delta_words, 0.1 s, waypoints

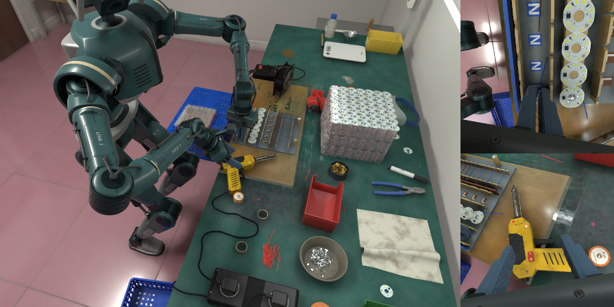R 23 767 693, 60 78 20, 31 1 -95, 62. L 52 841 878, 0 100 0, 86 0 -50, 5. Base. Camera 868, 1 73 68, 100 -1 0

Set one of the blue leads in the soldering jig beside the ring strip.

R down 1 away 1 tipaway 0 L down 10 near 1 cw 1 open 2 B500500500
